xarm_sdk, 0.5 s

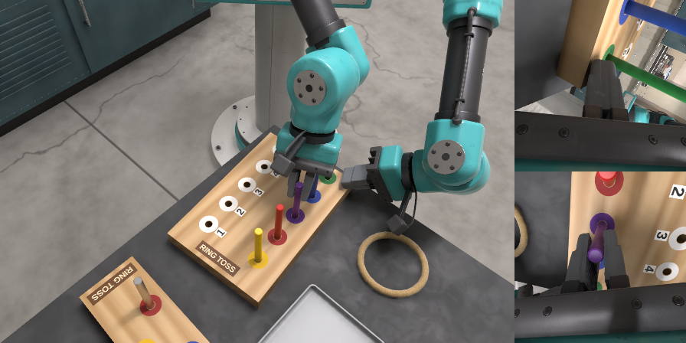R 807 49 101, 34 -9 -94, -27 -96 -1, 11. L 738 146 44, -20 -84 -50, -12 -48 87, 0. Camera 1226 4 691, -60 -4 -80, -7 100 0
right.set_servo_cartesian([807.0, 49.2, 100.6, -179.7, -20.5, -15.5])
right.set_gripper_position(103)
left.set_servo_cartesian([737.6, 146.1, 43.9, 120.0, -0.3, -13.8])
left.set_gripper_position(0)

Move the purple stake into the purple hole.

right.set_servo_cartesian([807.7, 49.2, 103.7, -179.7, -20.6, -15.5])
right.set_gripper_position(293)
left.set_servo_cartesian([737.4, 145.9, 37.0, 120.7, -0.4, -13.7])
left.set_gripper_position(3)
